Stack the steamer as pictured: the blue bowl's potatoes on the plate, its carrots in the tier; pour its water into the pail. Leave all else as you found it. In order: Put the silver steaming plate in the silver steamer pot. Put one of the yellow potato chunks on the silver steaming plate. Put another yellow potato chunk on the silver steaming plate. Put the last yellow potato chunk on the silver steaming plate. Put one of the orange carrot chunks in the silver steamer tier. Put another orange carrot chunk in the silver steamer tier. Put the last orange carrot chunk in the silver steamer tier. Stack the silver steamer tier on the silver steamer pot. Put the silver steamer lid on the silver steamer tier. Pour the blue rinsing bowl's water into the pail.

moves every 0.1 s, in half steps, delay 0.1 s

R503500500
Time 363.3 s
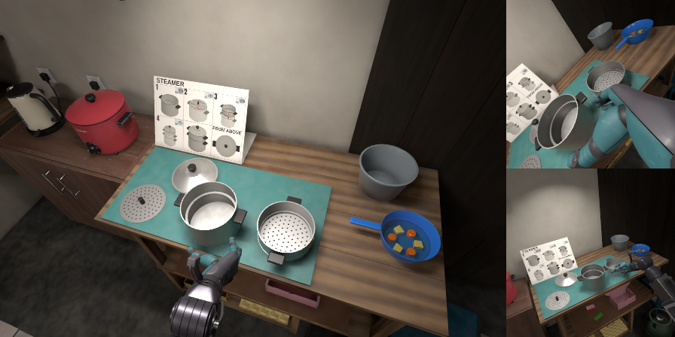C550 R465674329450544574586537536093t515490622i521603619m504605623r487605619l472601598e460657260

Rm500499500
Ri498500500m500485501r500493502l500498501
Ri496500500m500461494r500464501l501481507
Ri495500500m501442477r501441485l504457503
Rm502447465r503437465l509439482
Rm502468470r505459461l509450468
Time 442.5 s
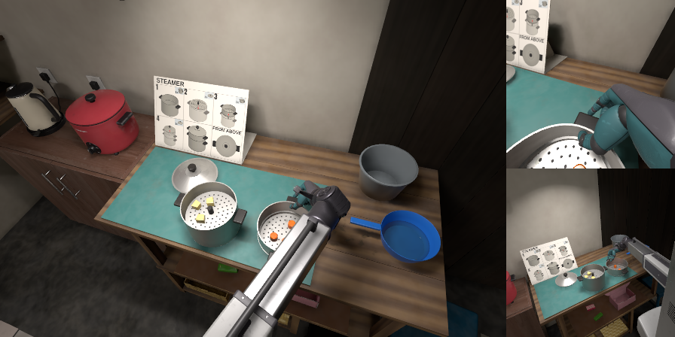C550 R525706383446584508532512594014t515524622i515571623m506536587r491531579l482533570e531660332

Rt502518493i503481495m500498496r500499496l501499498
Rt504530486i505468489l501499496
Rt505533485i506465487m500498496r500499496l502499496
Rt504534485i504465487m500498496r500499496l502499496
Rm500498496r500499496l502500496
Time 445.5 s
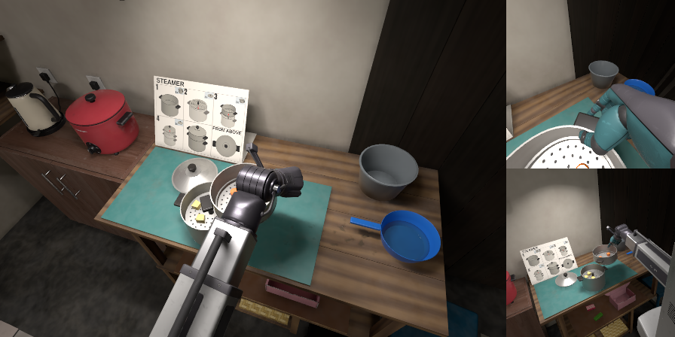C550 R510661370476583550596514522009t515526622i516568623m507533570r492528564l483531556e485622314

R441510480499536504500
R438514481498536503500
R436516479498536503500
R438518481499536504500
R441520483499532504500
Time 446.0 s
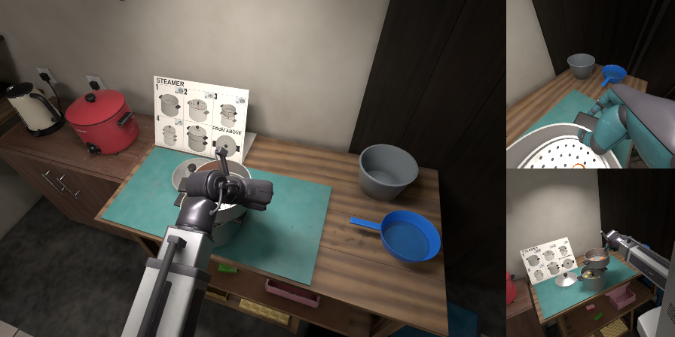C550 R494664365494583555598515488009t517525622i516568623m507533570r492528564l483531556e463625314

R452518485499526504500
R467514491498518503500
R481508496498510503500
R491504499
hold
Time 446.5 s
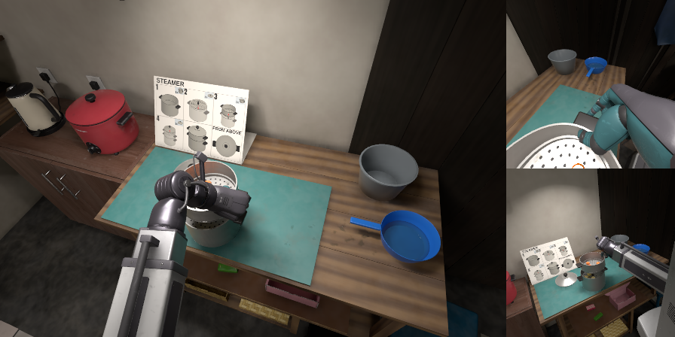C550 R482668361505583555593515467009t517525622i516567623m507533570r492528564l483531556e450628316

R503500500499500504500t505535483i505466487
hold
hold
R493510503497494490500
R485520507492490480500
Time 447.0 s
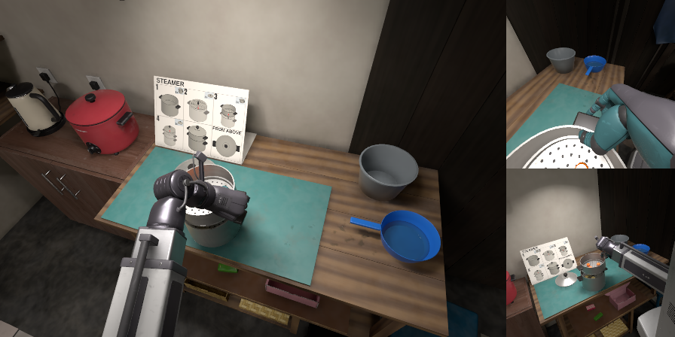C550 R482668361505584554593516467009t514526622i518568623m507533570r492528564l483531556e450628316

R490522507496492485500
R498520503t510534483i503465486
R498518499502500504500
R497516500501500508500
R502518501502500511500i506466487
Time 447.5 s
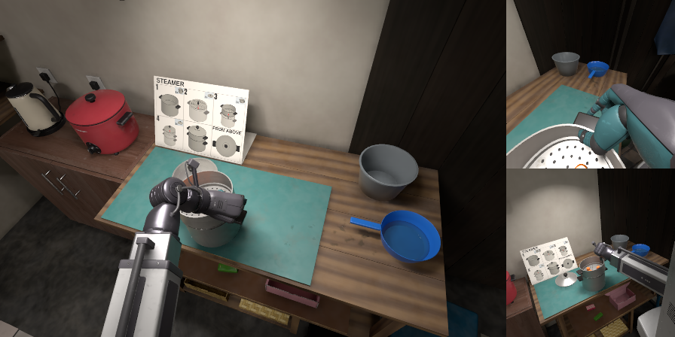C550 R480674362510585552596506471009t516526622i516568623m507533570r492528564l483531556e445634316

R508520499505500513500
R510518497505500511500
R508512496503500510500
hold
R503500500
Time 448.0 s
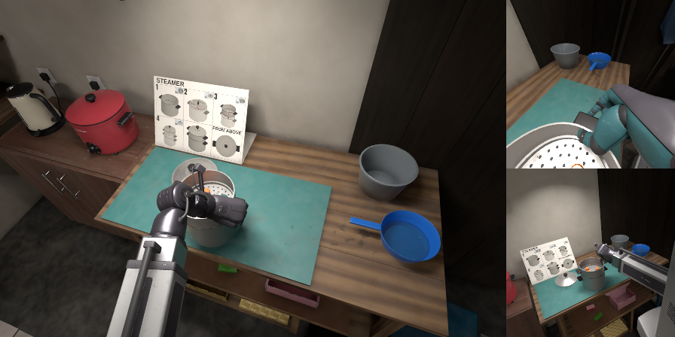C550 R480679362503584555595515472009t517525622i515567623m507533570r492528564l483531556e449637315

hold
R503500500t505535484
hold
hold
R503496500
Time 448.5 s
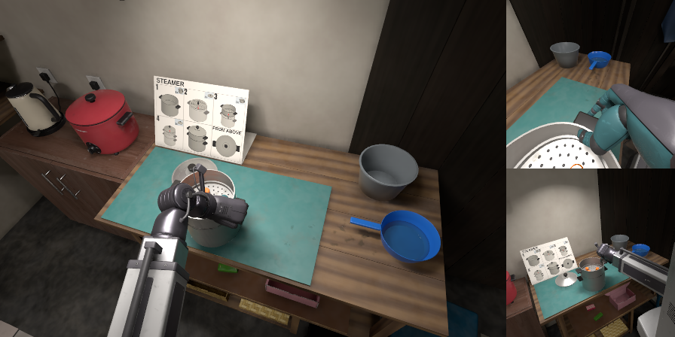C550 R480679362503584555595515472009t517525622i515567623m507533570r492528564l483531556e449637315

R503476500
R503456500
R503456500
R503468500
R503484500
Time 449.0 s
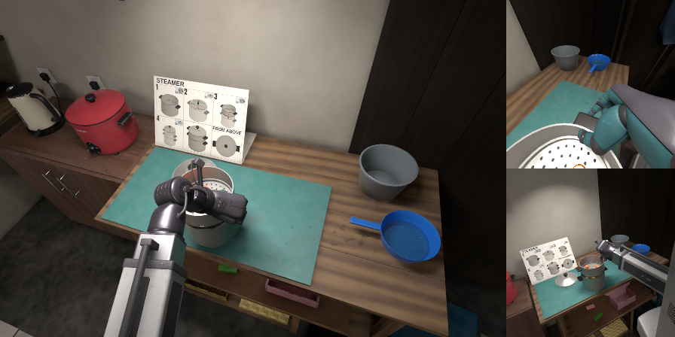C550 R480672362503584555595515472009t516525622i515567623m507533570r492528564l483531556e449631315

hold
hold
hold
hold
Rt505535483
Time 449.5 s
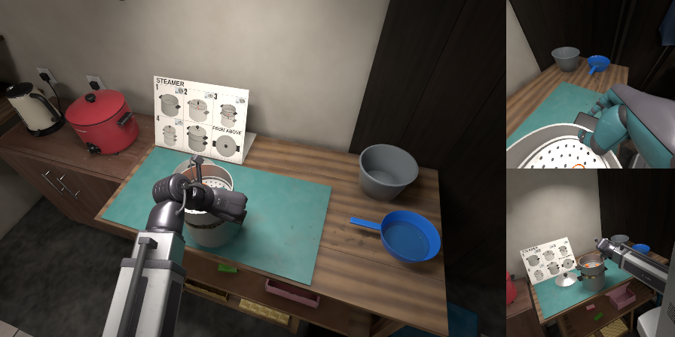C550 R480670362503584555595515472009t516525622i515567623m507533570r492528564l483531556e449629315

hold
hold
hold
hold
hold
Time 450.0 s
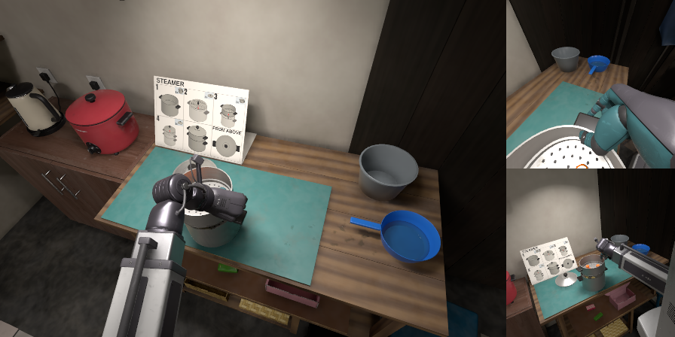C550 R480670362503584555595515472009t514525622i515568623m507533570r492528564l483531556e449629315

R502500501500500500500
R500502503500500490500
R498506503499500480500
R497512500499500484500
R500518500
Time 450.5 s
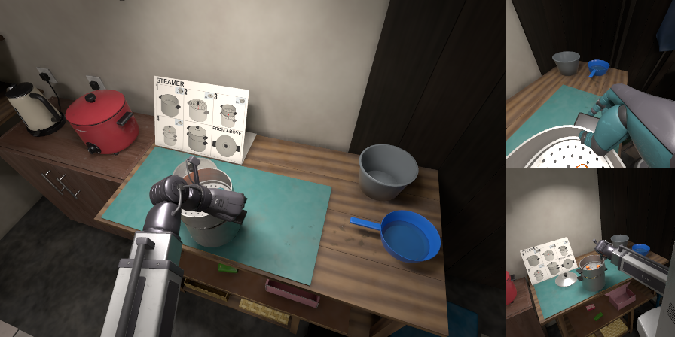C550 R480671362510584554596507472009t514525622i515567623m507533570r492528564l483531556e446632316

R500516500502500504500
R497516500503500507500
R503518500505498511500
R506522499505498513500
R507520497504500512500
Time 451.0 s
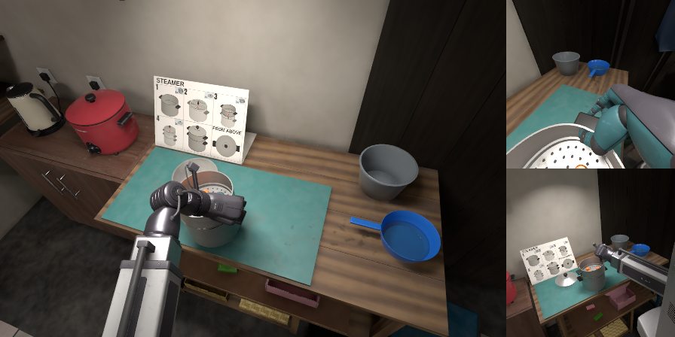C550 R480675362509583555596508472009t516526621i515568623m507533570r492528564l483531556e446636315

R506518499503500510500
R504516501t503534484
R504506501
hold
R504498498499500502500
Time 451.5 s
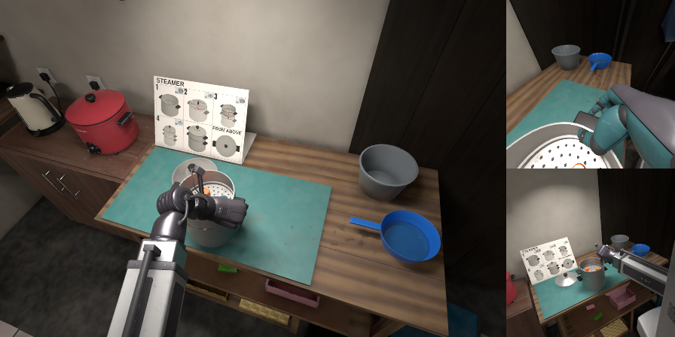C550 R480679362505582557595514472009t517526621i515568623m507533570r492528564l483531556e448638314

hold
R503500500t502526490i505473492r500500499
R503500500500500500500t500509498i501491499
Rt500499500i500501500r499500500l500500499
Rr499500500l500500499
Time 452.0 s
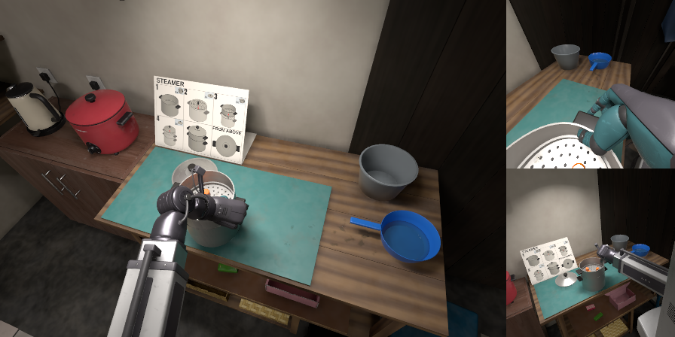C550 R480679362505582557595514472010t518525622i517569623m507533570r492528564l483531556e448638314

Ri499500500r500500499l500500501
Rt500500499i499500500r501500500l500500501
Rt500498500i499502500
Rt500492500i500508500m500500504r500500503l500500502
Rt499490500i501510500m500501507r500499505l500500508
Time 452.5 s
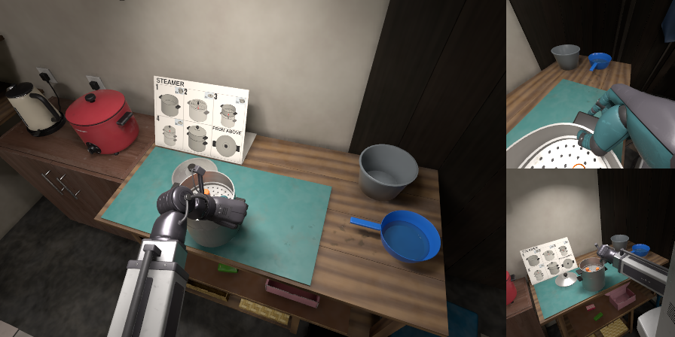C550 R480679362505582557595514472014t517523621i515571623m507533570r492528564l482531556e448638314

Rt498494500i500507500m500502512r499502509l500500510
Rt498498500m500502507r499501506
Ri500499500r499501504l500501506
Rt499501500i500499500m500501503r500501503l500501505
Rt500501500r500501503
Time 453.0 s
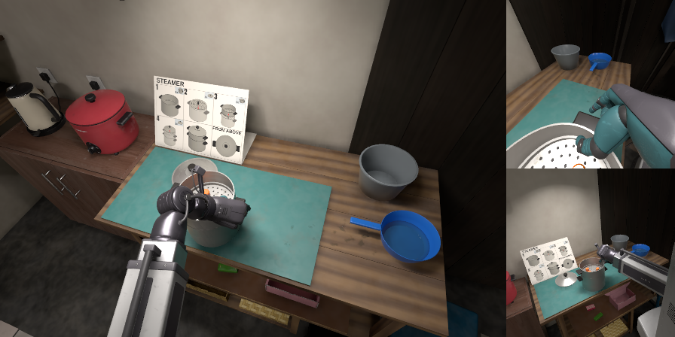C550 R480679362505582557595514472026t515515622i515580623m507534580r492529574l482531566e448638314

Rm499501503
Rm499501503r500501502l500501502
Rm500501503
Rm500501503
hold
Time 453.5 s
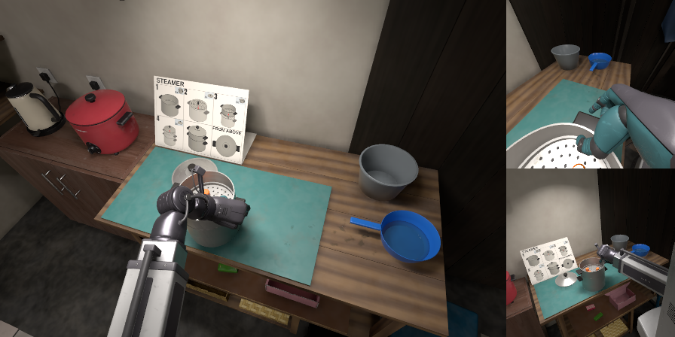C550 R480679362505582557595514472026t515516622i515579623m506536584r492531578l482532570e448638314

Rm500501502
hold
Rm500500501
hold
hold
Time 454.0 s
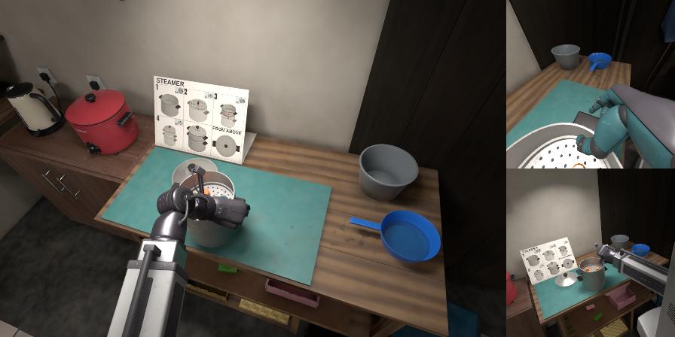C550 R480679362505582557595514472026t515516622i515579623m506537587r492531578l482532570e448638314

hold
hold
R502496501
R503472500
R500446503
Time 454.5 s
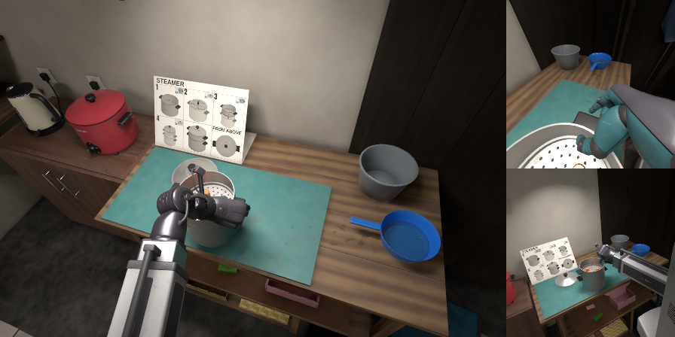C550 R480678362505582557595514472026t515516622i515579623m506536587r492531578l482532570e448637314

R485430521506500499500
R464426543510500500500
R448444564514498500500
R439468577517498500500
R432486582519498501500
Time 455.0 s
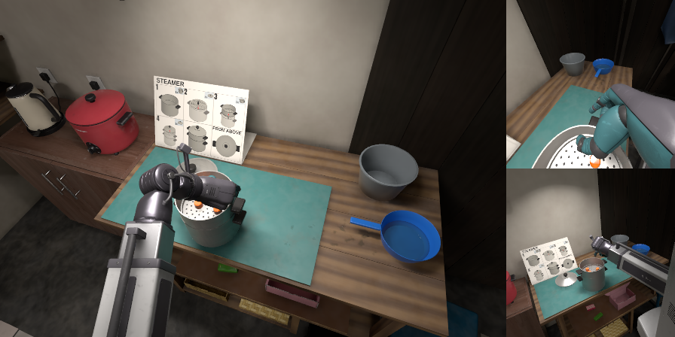C550 R473662370504579562595516473026t515516622i515579623m506536587r492531578l482532570e442625320

R431498584519498501500
R430508582516500502500
R430518582513502499500
R430526582511504495500
R431534581507508493500
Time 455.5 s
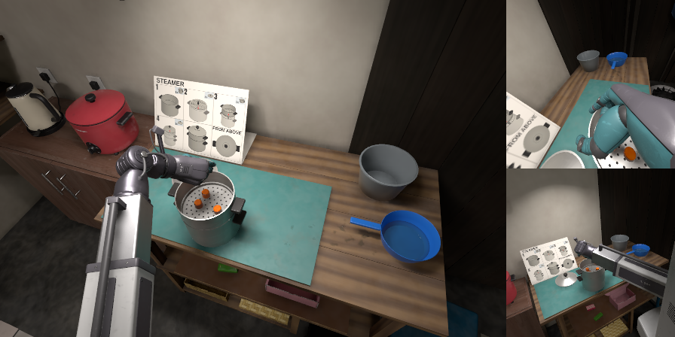C550 R453662393505569572595519475026t515516622i515579623m506536587r492531578l482532570e426628337

R433542578504512491500
R437552575501516488500
R443564567498516486500
R447576561498516486500
R461584546496516488500
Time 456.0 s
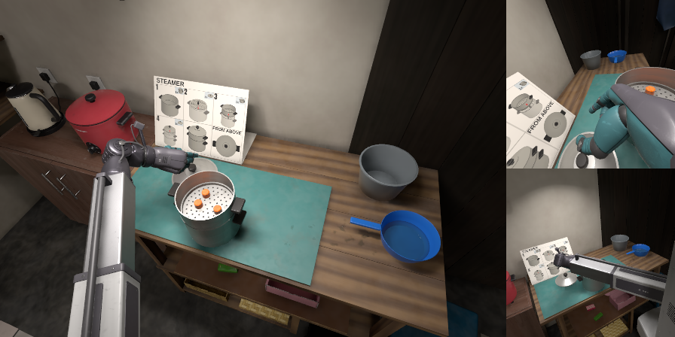C550 R435675414521566572593509464026t515516622i515579623m506536587r492531578l482532570e404642362

R471590534496514488500
R485574518499508492500
R495550507500504497500
R502524501500502500500
R503508500
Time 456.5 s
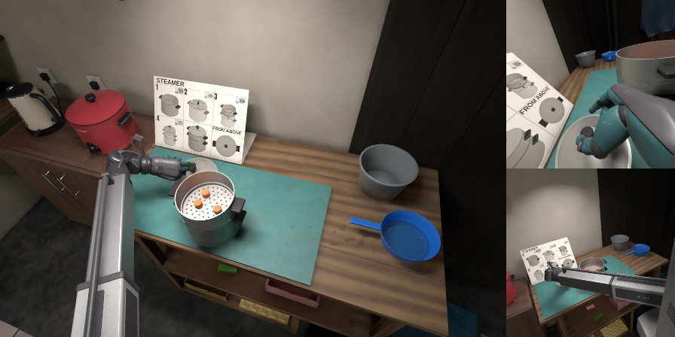C550 R429695422535564568589500454026t515516622i515579623m506536587r492531578l482532570e392662374

hold
hold
R507522510
R513544519t500501500i500503500
R510550517t500504500i500499500
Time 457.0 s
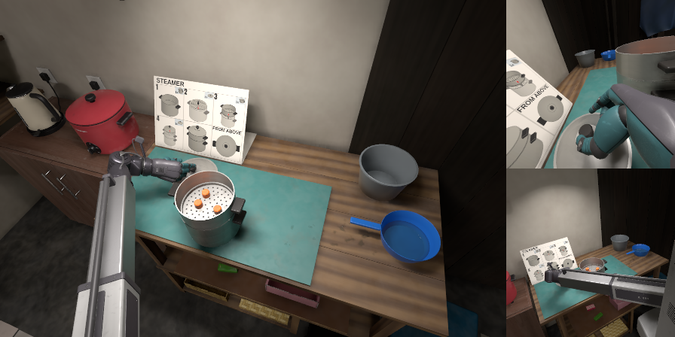C550 R429698422535564568589500454026t515516622i515579623m506536587r492531578l482532570e392665375

R506540509t500508500i500495500
R503524502t500510500i500492500
Rt500508500i500493500
Rt500507500i500494500
Rt499507500i500492499
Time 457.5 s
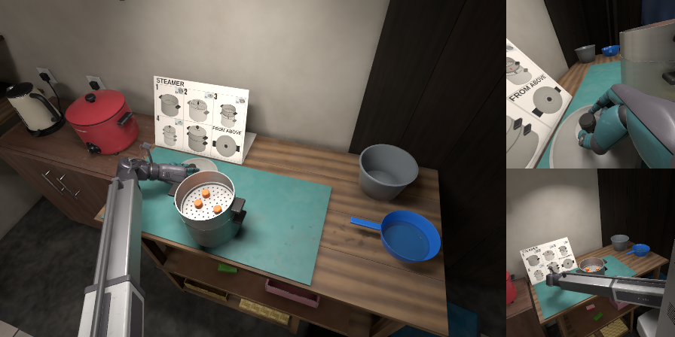C550 R430707425535564568589500454014t515525622i515573623m506536587r492531578l482532570e393673378

Rt500499500i501491499
Rt500504498i501489498m500500499r500500499l501500500
R503496500t502513495i503482497m500498496r500499496l501499497
R503476500t502523492i503478495l502499496
R503448500i503480495m500498496r500499496
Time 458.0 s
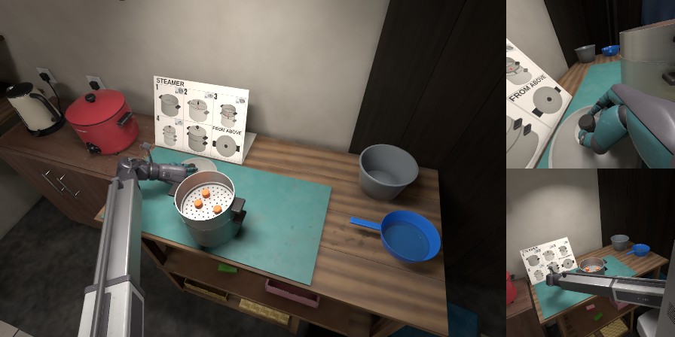C550 R430706425535565568589500454011t515525622i515567623m506536586r492531577l482532570e393673378

R503420500i503479495m500498496r500499496l502500496
R501402498m500498496r500499496l501499496
R503390495500498500500m500499496r500499496
R506388492500496500500t503521493m500499496r500499496l501499496
R510390485500494500500m500499496r500499496l501500496
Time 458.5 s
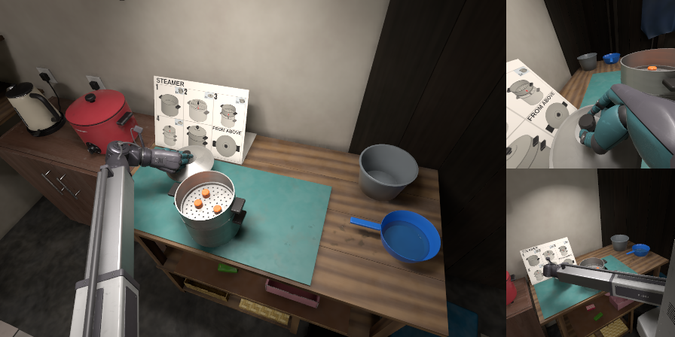C550 R430685424534565568589500455008t514527622i515567623m506533580r492529572l483531563e394653377

R516394474501494498500t504522492m500499496r500499496
R522400459501494498500m500499496r500499496l500500498
R528408446500494500500m500499496r500500496l500500498
R535424429500492500500
R542442417501492498500t503520493m500500497r500500497l500501499
